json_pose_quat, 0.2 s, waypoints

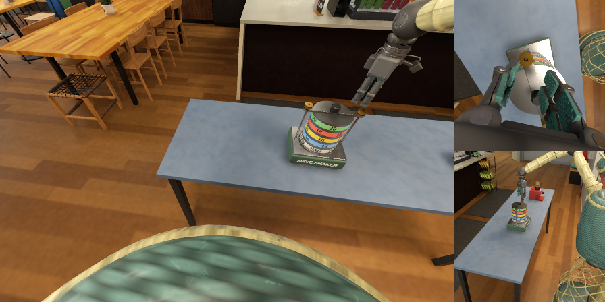R 780 -337 314, 0 0 -100, -86 51 0, 44. Base. Camera 125 15 701, 62 13 -77, 21 -98 0
{"arm": {"position": [0.780, -0.337, 0.314], "rotation": [0.001, -0.493, 0.870, 0.000], "gripper": 0.044}, "base": [0.000, 0.000, 0.000]}

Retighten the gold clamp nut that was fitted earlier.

{"arm": {"position": [0.780, -0.323, 0.320], "rotation": [0.001, -0.650, 0.760, 0.000]}}
